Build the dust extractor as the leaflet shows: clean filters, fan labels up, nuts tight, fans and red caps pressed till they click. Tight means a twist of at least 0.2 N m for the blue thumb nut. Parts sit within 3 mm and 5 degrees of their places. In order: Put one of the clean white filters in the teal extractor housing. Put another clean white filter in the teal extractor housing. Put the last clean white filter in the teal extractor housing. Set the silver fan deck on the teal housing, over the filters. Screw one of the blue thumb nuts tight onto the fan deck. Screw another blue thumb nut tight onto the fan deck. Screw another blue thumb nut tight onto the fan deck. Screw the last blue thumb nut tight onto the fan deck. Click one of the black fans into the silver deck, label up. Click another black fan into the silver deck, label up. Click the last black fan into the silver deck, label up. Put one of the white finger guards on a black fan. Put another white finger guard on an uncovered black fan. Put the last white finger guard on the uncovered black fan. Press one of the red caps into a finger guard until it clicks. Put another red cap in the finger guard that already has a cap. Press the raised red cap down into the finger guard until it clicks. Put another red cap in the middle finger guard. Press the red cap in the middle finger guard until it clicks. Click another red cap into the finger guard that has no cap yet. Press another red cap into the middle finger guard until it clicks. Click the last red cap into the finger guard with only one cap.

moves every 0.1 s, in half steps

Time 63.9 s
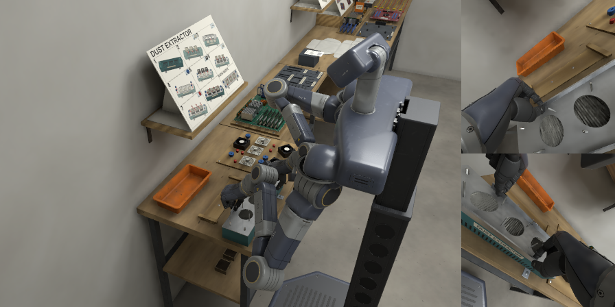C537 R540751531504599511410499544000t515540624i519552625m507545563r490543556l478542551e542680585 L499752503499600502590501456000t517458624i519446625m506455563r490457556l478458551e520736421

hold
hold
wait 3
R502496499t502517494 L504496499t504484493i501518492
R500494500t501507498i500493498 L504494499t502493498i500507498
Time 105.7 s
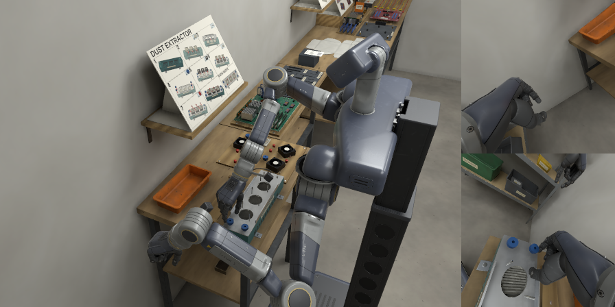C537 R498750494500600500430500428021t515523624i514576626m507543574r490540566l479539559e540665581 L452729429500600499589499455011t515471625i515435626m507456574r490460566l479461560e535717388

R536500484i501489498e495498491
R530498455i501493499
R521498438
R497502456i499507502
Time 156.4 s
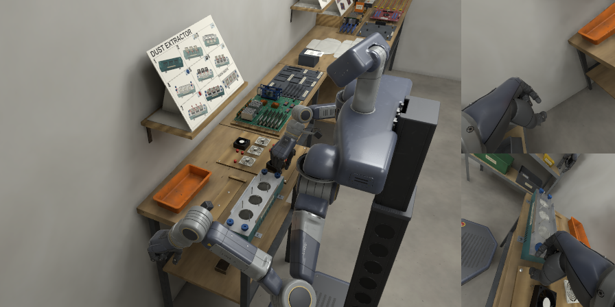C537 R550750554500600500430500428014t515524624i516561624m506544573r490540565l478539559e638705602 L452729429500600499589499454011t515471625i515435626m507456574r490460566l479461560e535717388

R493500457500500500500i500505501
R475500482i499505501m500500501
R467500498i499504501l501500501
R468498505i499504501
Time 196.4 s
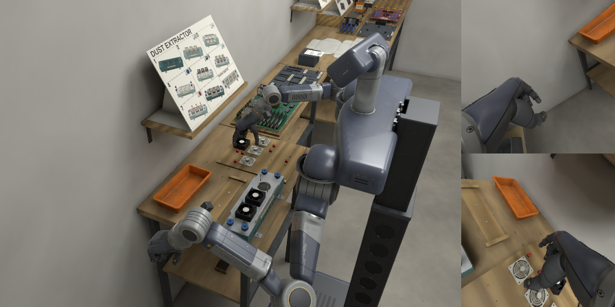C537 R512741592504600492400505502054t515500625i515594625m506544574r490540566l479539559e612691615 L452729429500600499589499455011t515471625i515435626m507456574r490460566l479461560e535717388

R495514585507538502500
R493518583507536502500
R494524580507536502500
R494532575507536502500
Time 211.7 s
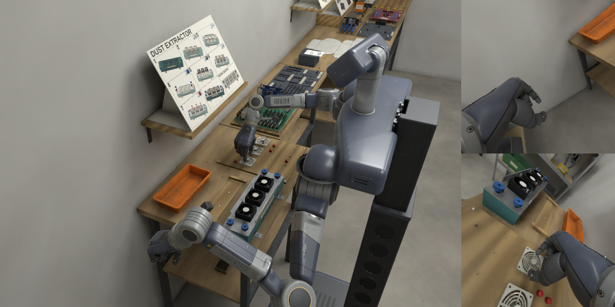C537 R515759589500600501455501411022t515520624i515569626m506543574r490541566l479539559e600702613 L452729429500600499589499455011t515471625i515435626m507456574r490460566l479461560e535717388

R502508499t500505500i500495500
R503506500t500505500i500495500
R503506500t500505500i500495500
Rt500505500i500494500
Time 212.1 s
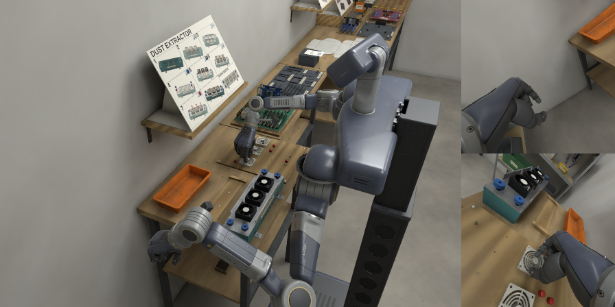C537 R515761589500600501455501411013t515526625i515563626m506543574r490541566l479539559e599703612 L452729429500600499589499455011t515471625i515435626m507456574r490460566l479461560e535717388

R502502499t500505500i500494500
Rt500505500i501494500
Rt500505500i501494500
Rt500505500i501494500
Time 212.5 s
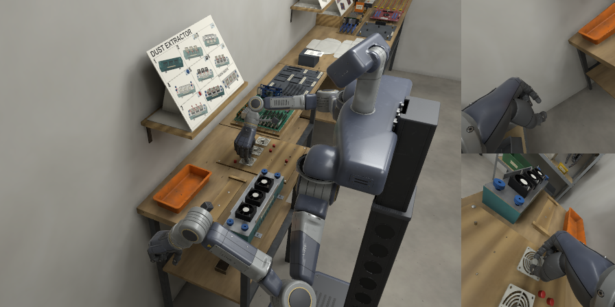C537 R515761589500600500455500411005t515530625i516558626m506543574r490541566l479539559e599703612 L452729429500600499589499455011t515471625i515435626m507456574r490460566l479461560e535717388

Rt500503499i500497499
Rt500507498i501492497m500500499r500500499l500500499
Rt501512496i502488495m500500497r500500497l500500497
Rt501514496i502487495
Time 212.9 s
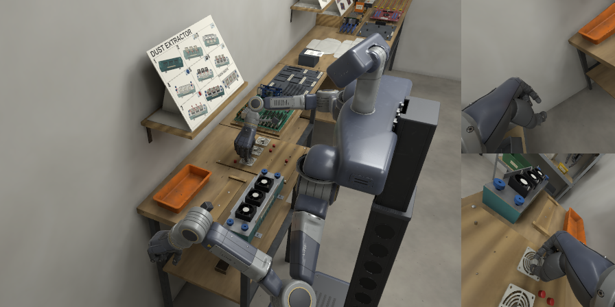C537 R515761589500600500455500411004t515531625i516556626m506543573r490541565l479539558e599703612 L452729429500600499589499455011t515471625i515435626m507456574r490460566l479461560e535717388

Rt501515496i502486495m500500497r500500497
R503498500m500500497r500500497l501501498
R502484496m500500497l501501498
R501468486t502514496m500500497r500500497l501501498e498480507
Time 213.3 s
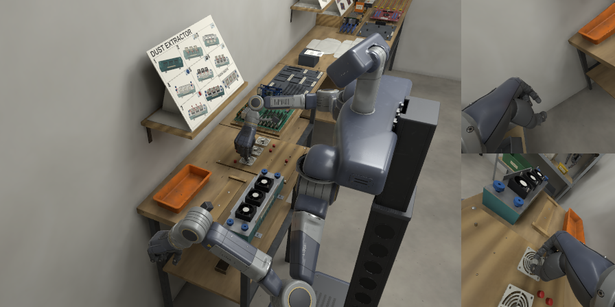C537 R515758589500600501455501411003t515532624i516556626m506544569r490540561l479540555e600702612 L452729429500600499589499455011t515471625i515435626m507456574r490460566l479461560e535717388

R500452466m500500497l500500498
R499444446m500500497r500501497l500500498
R497446424
R496454410m500500497r500501498l500501498e478476505
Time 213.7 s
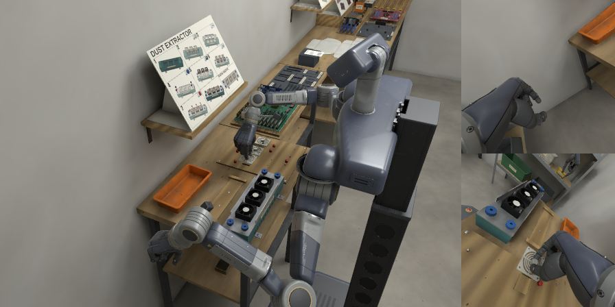C537 R514748578500600501455501411003t515532625i516556626m506544566r490541558l479540553e599698614 L452729429500600499589499455011t515471625i515435626m507456574r490460566l479461560e535717388

R495462400e468478503
R497470396e463486499
R496474394m500501499r499501499l500501499e453484497
R496478394e445484493
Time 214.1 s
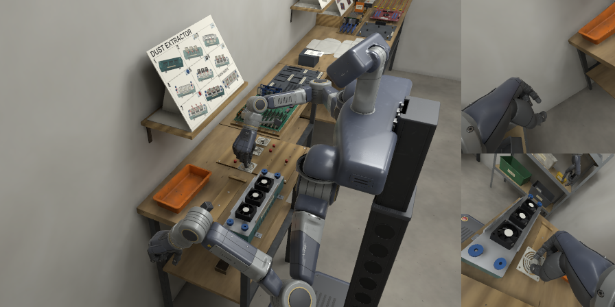C537 R512741552500600501455501411004t515532625i516556626m506544563r490542556l478542551e590693614 L452729429500600499589499455011t515471625i515435626m507456574r490460566l479461560e535717388

R497482393e439486488
R497484393e432486484
R496488394e427486477
R497490393e419484468
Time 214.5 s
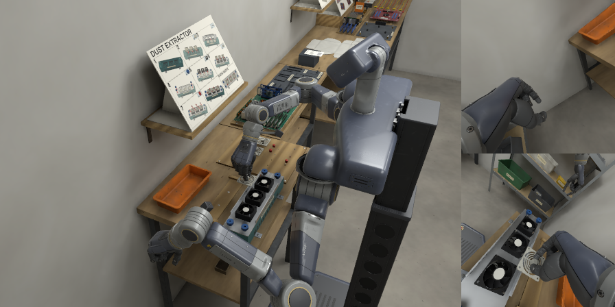C537 R511738531500600501455501411004t515532625i516556626m506545563r490542556l478542551e575689610 L452729429500600499589499455011t515471625i515435626m507456574r490460566l479461560e535717388

R497494393e418488461
R496498394e418488454
R497502402
R498506413
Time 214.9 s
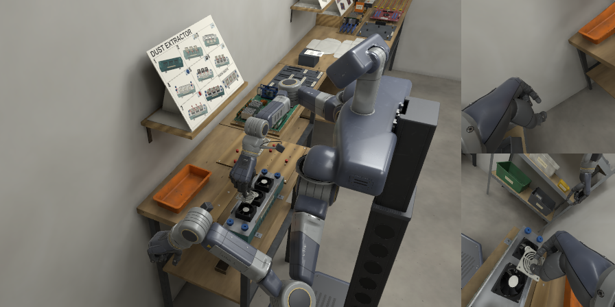C537 R510738506500600501455501411004t515532625i516556626m506545563r490542556l478542551e557686600 L452729429500600499589499455011t515471625i515435626m507456574r490460566l479461560e535717388

R499510436
R501514460
R503510482
R503502495
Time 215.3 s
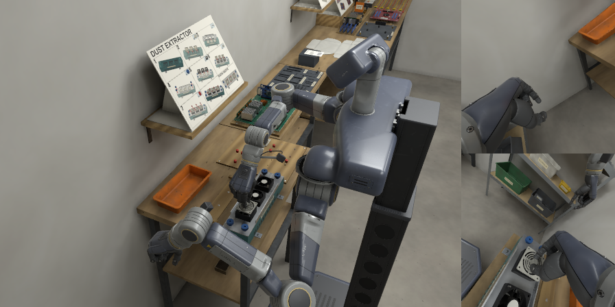C537 R510741498500600501455501411004t515532625i516556626m506545563r490542556l478542551e550687593 L452729429500600499589499455011t515471625i515435626m507456574r490460566l479461560e535717388

hold
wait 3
R503498503
hold
hold
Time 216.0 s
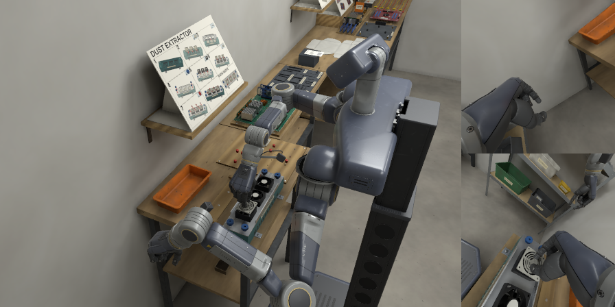C537 R510740498500600501455501411004t515532625i516556626m506545563r490542556l478542551e550688594 L452729429500600499589499455011t515471625i515435626m507456574r490460566l479461560e535717388

hold
R503500500501496502500
R501502502500492503500
R501504502497494503500
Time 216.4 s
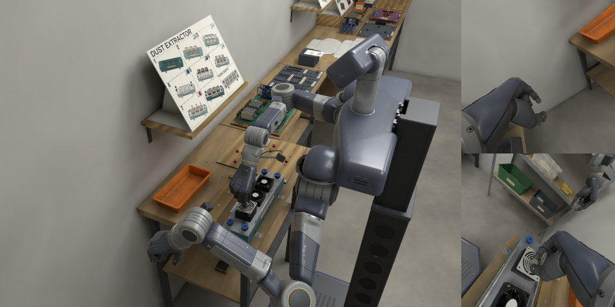C537 R509741498499600500458500409004t515532625i516556626m506545563r490542556l478542551e550688594 L452729429500600499589499455011t515471625i515435626m507456574r490460566l479461560e535717388

R501504502498498501500
R504506502
R503508500
R503508500
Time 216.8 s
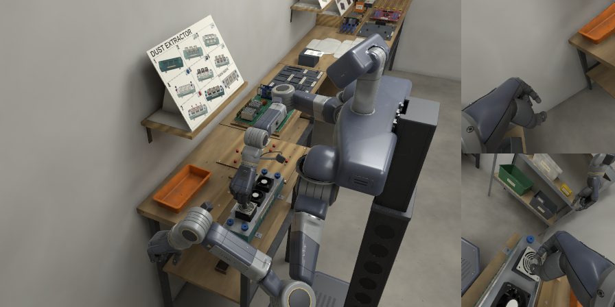C537 R509742498499600500459500409004t515532625i516556626m506545563r490542556l478542551e550689594 L452729429500600499589499455011t515471625i515435626m507456574r490460566l479461560e535717388

R503508500
R503508500
R503508500e500498500
R503506500
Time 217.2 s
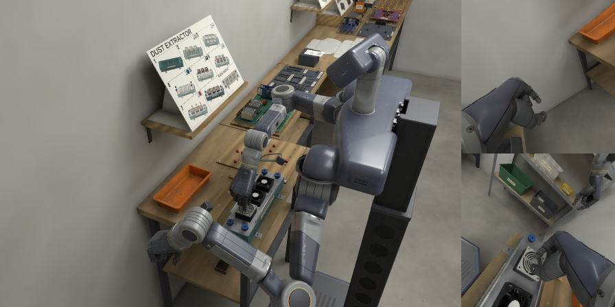C537 R509744498499600500459500409004t515532625i516556626m506545563r490542556l478542551e550690594 L452729429500600499589499454011t515471625i515435626m507456574r490460566l479461560e535717388

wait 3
Rt500507498i501493498
Rt499500500i500499500
R504498502t500498500i500501500
R503496503t500497500i499503500
R501482502t501497500i500504500
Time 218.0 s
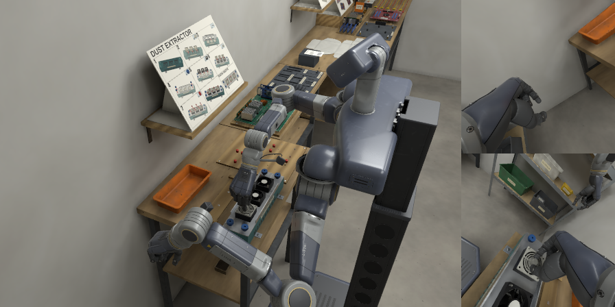C537 R510744498499600500459500409007t515529625i516558626m507545563r490542556l478542551e551690594 L452729429500600499589499455011t515471625i515435626m507456574r490460566l479461560e535717388

R502470506t500493500i499510499m500500502r500499502l500499501
R508476532t500489500i499515499m500500504r501497503l501497503
R511490564t500493500m500499504r500499506l500499504
R514496587t500497500i500506500m500499507r500499504l500499503e566504552
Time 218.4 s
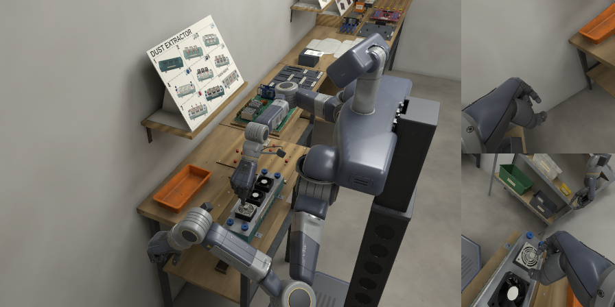C537 R510740505498600500459500409023t515520625i515572625m507545566r490540560l478540554e556688599 L452729428500600499589499455011t515471625i515435626m507456574r490460566l479461560e535717388

R515500599m500499507r500500503l500501504e579504554
R516502604r500500502l501499504e586508551
R516502604502502499500m500500503r500500502l501499504e583508541
R514500602r500500502e582508533
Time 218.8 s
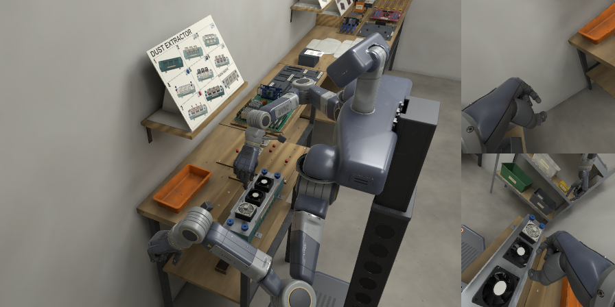C537 R513740525498600500458499409023t515520625i515573625m507543573r490540563l478540558e574690610 L452729429500600499589499454011t515471625i515435626m507456574r490460566l479461560e535717388

R514502602r500500502e579508526
R516504604r500500502e575510519
R516506604e571510514
R516506604e560510507
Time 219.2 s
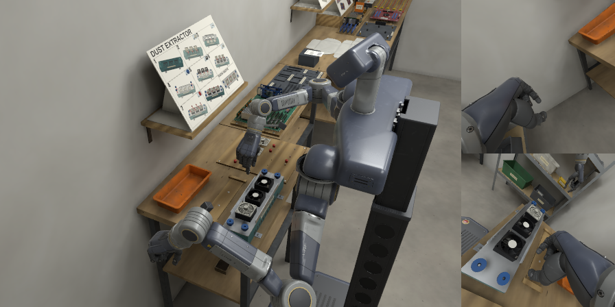C537 R516741550499600500458499409023t515520625i515573625m507543574r490540566l479539559e592692614 L452729429500600499589499455011t515471625i515435626m507456574r490460566l479461560e535717388

R514508602500502497500e553506505
R514510602e544502503
R514512602e540504501
R514516602e530508499
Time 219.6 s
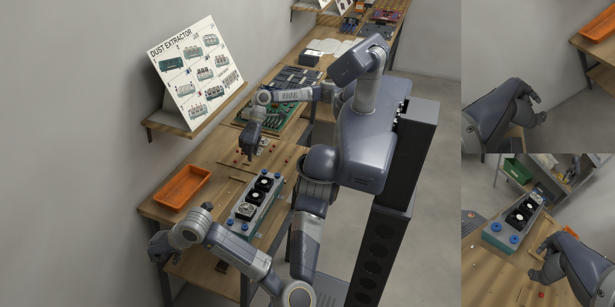C537 R519743573499600500457500410023t515520625i515573625m507543574r490540566l479539559e603694615 L452729429500600499589499455011t515471625i515435626m507456574r490460566l479461560e535717388

R516518601e522508498
R515520599500502500500e514504499
R513522598e507502499
R514526589e499506498
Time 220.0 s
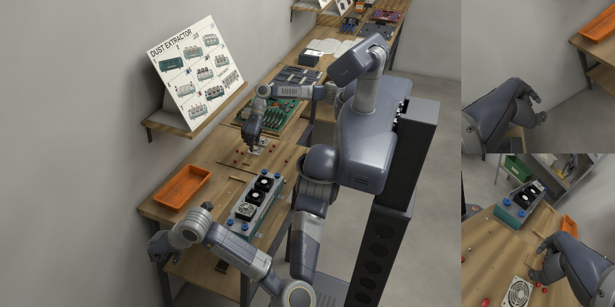C537 R522748596499600499456499410023t515520625i515573625m507543574r490540566l479539559e607695614 L452729429500600499589499455011t515471625i515435626m507456574r490460566l479461560e535717388

R512526578e494502499
R509526558e489506499
R505522535e489506499
R504512515e494504499
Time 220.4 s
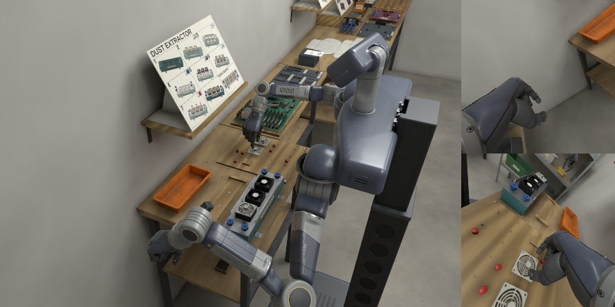C537 R524753608499600499456499410023t515520625i515573625m507543574r490540566l479539559e606697614 L452729429500600499589499455011t515471625i515435626m507456574r490460566l479461560e535717388

hold
hold
hold
hold
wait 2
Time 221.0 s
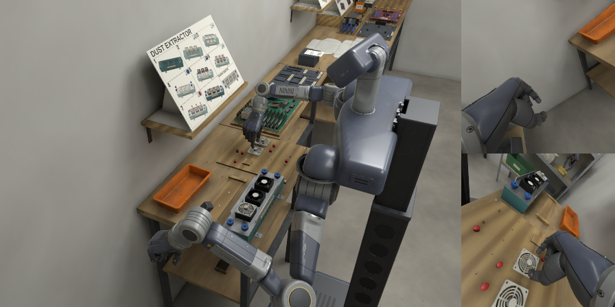C537 R524754609500600500456500410023t515520625i515573625m507543574r490540566l479539559e606697614 L452729429500600499589499455011t515471625i515435626m507456574r490460566l479461560e535717388

R500500497
hold
hold
hold
R503502500502502499500t500506500i500495500
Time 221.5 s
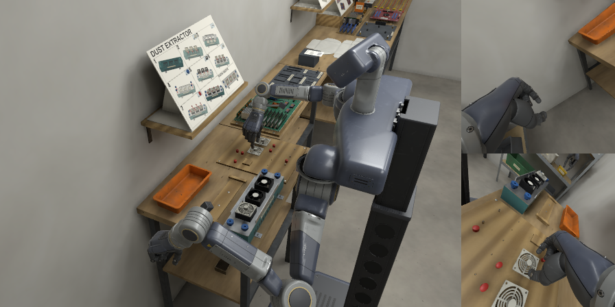C537 R524754609500600500456500410023t515520625i515573625m507543574r490540566l479539559e605697614 L452729429500600499589499455011t515471625i515435626m507456574r490460566l479461560e535717388

R506508501
R504514499t500506500i500495500
R503518497t500506500i500495500
R502520499t500505500i500495500
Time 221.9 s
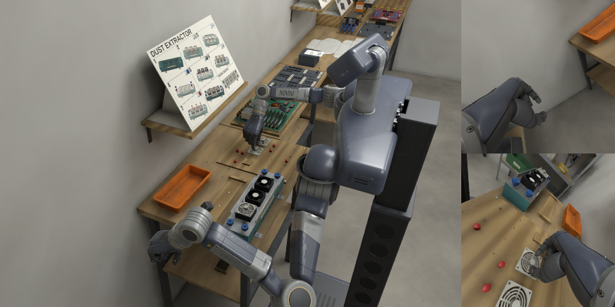C537 R524758609500600500455500411012t515528625i515567626m507543574r490540566l479539559e606698614 L452729429500600499589499455011t515471625i515435626m507456574r490460566l479461560e535717388

R503518500t500505500i500495500
R503514500t500505500i500495500
R500510500t500505500i501494500
Rt500505500i501494500
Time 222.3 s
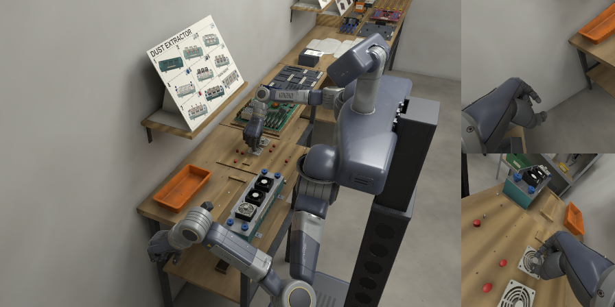C537 R524761609500600500455500411004t515533625i516561626m507543574r490540566l479539559e605700613 L452729429500600499589499455011t515471625i515435626m507456574r490460566l479461560e535717388

R502500499t500501500i500498500
Rt500507498i500495498
Rt501512496i502491496m500500497r500500497l500500498
Rt501515495i502487495l501500497
Rt501511496i502489496m500500497r500500497
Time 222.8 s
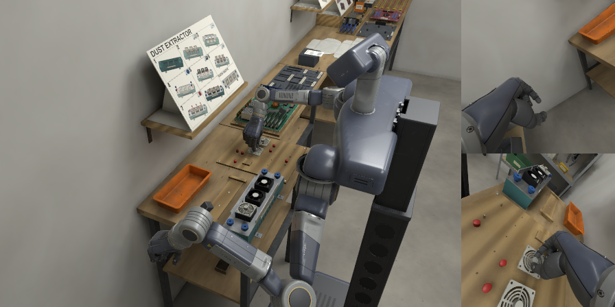C537 R524761609500600500455501411002t515535624i516560625m507544571r490540563l479539557e605700613 L452729429500600499589499455011t515471625i515435626m507456574r490460566l479461560e535717388

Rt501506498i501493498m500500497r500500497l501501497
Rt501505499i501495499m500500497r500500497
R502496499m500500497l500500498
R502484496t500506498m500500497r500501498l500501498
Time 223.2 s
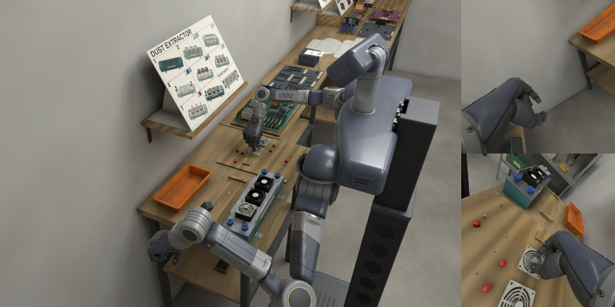C537 R524761609500600500455501411003t515534625i516560626m507544568r490540560l479540555e605700613 L452729429500600499589499455011t515471625i515435626m507456574r490460566l479461560e535717388

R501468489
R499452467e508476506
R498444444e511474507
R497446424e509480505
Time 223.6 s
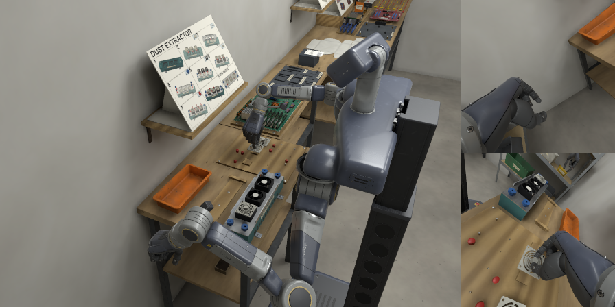C537 R524751602500600501455501411003t515534624i516560626m507544566r490541559l479541553e607696614 L452729429500600499589499455011t515471625i515435626m507456574r490460566l479461560e535717388

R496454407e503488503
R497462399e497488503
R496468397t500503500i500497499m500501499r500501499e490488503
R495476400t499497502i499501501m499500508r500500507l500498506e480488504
